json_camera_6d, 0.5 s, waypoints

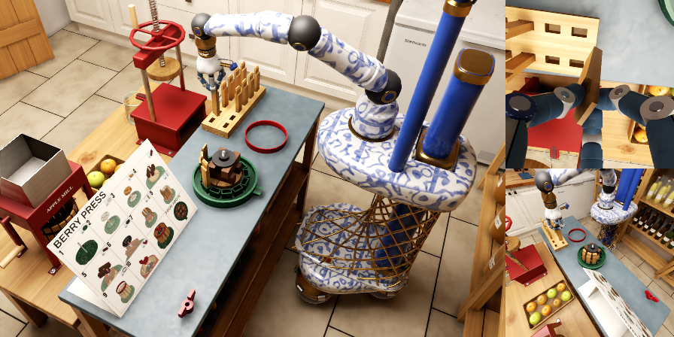R -140 -285 1518, 5 62 78, -78 52 -36, 6, tips 0 -13 146, 7 7 144, -8 7 144. Base. Camera 1164, 1 -67 -74
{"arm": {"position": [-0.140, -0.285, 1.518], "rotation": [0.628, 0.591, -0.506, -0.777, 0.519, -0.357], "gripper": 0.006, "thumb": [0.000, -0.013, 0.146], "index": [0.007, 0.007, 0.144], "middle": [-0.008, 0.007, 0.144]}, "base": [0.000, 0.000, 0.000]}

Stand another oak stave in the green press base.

{"arm": {"position": [-0.140, -0.186, 1.462], "rotation": [0.996, -0.048, 0.075, 0.083, 0.803, -0.591], "gripper": 0.000, "thumb": [0.000, -0.004, 0.142], "index": [0.003, 0.001, 0.141], "middle": [-0.004, 0.002, 0.141]}, "base": [0.000, 0.000, 0.000]}
